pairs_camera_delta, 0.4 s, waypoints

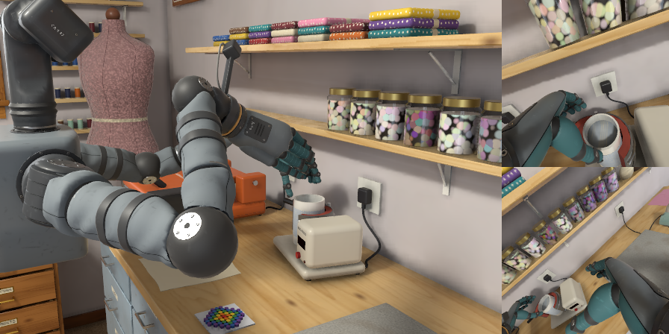R 51 -36 879, 18 27 95, 92 29 -26, 96, tips 15 -12 123, 21 106 124, 4 106 125, -13 107 122, -28 104 102. L 137 47 1255, 38 93 5, -77 34 -54, 83, tips 15 3 124, 21 -95 125, 4 -96 125, -12 -97 122, -27 -94 107. Camera 508, 0 -97 -22

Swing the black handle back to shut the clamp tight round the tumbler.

R: position x=+0 y=+0 z=+1 rotation rx=+0.0 ry=+0.0 rz=-0.1 | L: position x=-21 y=-4 z=+42 rotation rx=+6.5 ry=+0.2 rz=-0.9 grip=-14 thumb thumb_x=+0 thumb_y=-6 thumb_z=+0 index index_x=+0 index_y=+10 index_z=+0 middle middle_x=+0 middle_y=+8 middle_z=+0 ring ring_x=+0 ring_y=+8 ring_z=+0 little little_x=+0 little_y=+7 little_z=+2
